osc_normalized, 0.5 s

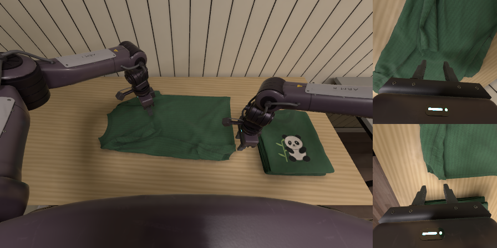R 403 -222 138, 0 0 -100, 100 -3 0, 44. L 575 180 142, 0 0 -100, 88 47 0, 44. Base. Head 0 58. Camera 125 2 735, 53 0 -85, 0 -100 0

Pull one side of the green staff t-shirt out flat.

[0.001, 0.004, 0.000, 0.000, 0.000, 0.000, 0.20, 0.000, 0.004, -0.002, -0.004, 0.000, 0.000, 0.20, -0.099, 0.362, -0.076, 0.000, 0.000]
